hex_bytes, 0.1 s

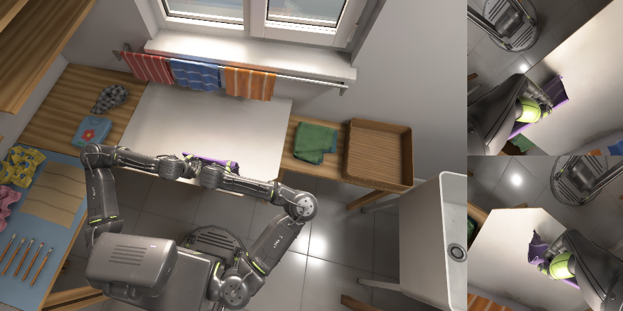R -77 872 325, 21 50 84, -13 86 -49, 0, tips 13 37 125, 20 51 126, 3 49 125, -13 47 122, -28 49 109. L -238 875 362, 22 51 83, 13 -86 49, 0, tips 14 -41 124, 22 -49 125, 2 -48 126, -13 -47 122, -28 -49 109. Base. Camera 1887, -6 92 39, 100 7 0

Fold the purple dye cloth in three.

8057737E382E7EB809FFF80080080080080080080080080080080080080080080080288F7DE7C47FA7F4FED800800800800800800800800800800800800800800800800800800
